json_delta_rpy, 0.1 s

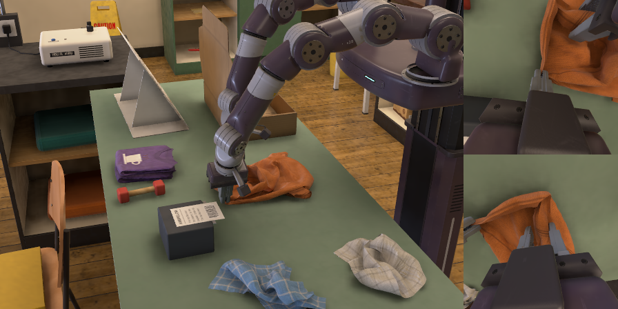R 484 -43 22, -1 -1 -100, -14 -99 1, 34. L 543 69 29, -1 -37 -93, -100 0 1, 3. Base. Camera 861 1288 815, -24 -85 -47, -96 27 -1

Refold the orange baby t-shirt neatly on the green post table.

{"right": {"position": {"x": 0.5, "y": -0.6, "z": 0.1}, "grip": 0.30}, "left": {"grip": 0.02}}
